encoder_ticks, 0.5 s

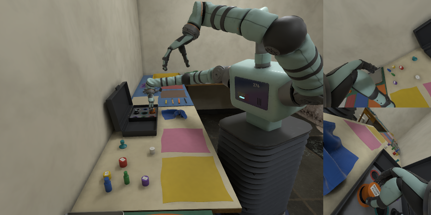R joints 20 76 -4 54 146 -103 -61, 420 -593 50, 0 0 -100, 48 88 0, 35, tips 12 13 104, 18 60 105, 3 61 105. L joints 134 37 -71 83 128 -118 115, 497 -39 448, 0 0 -100, -100 0 0, 81, tips 13 10 103, 18 -89 104, 3 -90 105. Torso joints 187. Base. Camera 807 548 548, -35 -86 -38, -92 39 -4
2274,2910,2000,2666,3705,879,1358,35,12,13,104,18,60,105,3,61,105,3569,2474,1241,2995,3501,701,3357,81,13,10,103,18,-89,104,3,-90,105,187,0,0,2048

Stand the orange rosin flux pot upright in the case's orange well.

2279,2895,1997,2650,3692,882,1342,20,13,28,101,17,52,103,3,55,104,3569,2474,1241,2995,3501,701,3357,81,13,10,103,18,-89,104,3,-90,105,187,0,0,2048
